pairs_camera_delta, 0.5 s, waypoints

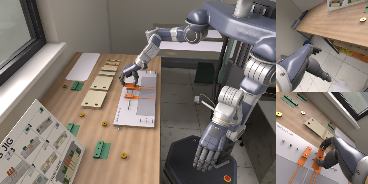R -47 -46 1195, -1 80 60, -99 -7 8, 45, tips 13 19 124, 24 78 125, 6 78 125, -10 43 56, -22 42 51. L 244 233 791, -1 80 60, 58 -48 65, 96, tips 15 12 123, 21 -106 124, 4 -106 125, -13 -107 122, -28 -104 102. Base. Camera 1578, 1 -80 -60

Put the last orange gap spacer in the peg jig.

R: position x=+1 y=+11 z=+7 rotation rx=-0.1 ry=+0.1 rz=-0.2 grip=-15 thumb thumb_x=+3 thumb_y=+22 thumb_z=-5 index index_x=-1 index_y=-11 index_z=-1 middle middle_x=+0 middle_y=-11 middle_z=-3 ring ring_x=+0 ring_y=-1 ring_z=+0 little little_x=+1 little_y=-1 little_z=+1 | L: position x=+0 y=+0 z=+0 rotation rx=+0.0 ry=+0.0 rz=-0.1 | base forward=+0 left=+0 turn_left=+0.0
